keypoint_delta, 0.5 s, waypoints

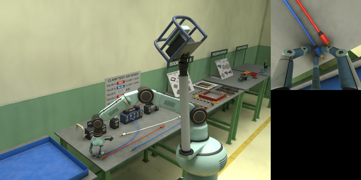R -224 918 1307, 0 100 0, -36 0 -93, 32, tips 0 -24 146, 20 13 146, -21 12 146. Base. Camera 932, 1 32 95, 100 -3 0

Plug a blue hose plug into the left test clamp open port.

R513500522502499504498499496t500499500i501499500m500500500 B500500500
